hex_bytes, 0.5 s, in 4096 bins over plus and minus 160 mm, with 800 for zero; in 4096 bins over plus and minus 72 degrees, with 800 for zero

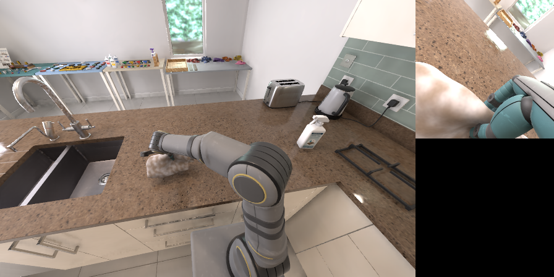R -164 498 419, 0 100 0, -4 0 100, 7, tips 8 23 105, 18 39 105, 2 44 107. Base. Head -9 43. Camera 620, 0 68 73, 100 0 0

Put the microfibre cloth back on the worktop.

DB779A8108057FD5C1FFF800800800800800800800800800800800800800800
